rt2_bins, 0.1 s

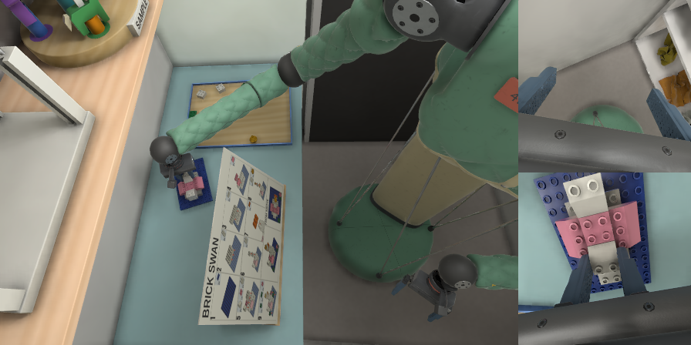R 492 -711 68, 0 0 -100, 82 -58 0, 30. L 362 143 -11, 50 0 -86, 0 -100 0, 110. Base. Camera 595 -147 1049, -26 -33 -91, -62 77 -11

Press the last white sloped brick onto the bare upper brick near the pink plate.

0 128 128 127 128 128 128 252 128 128 128 128 128 128 0 128 128 128
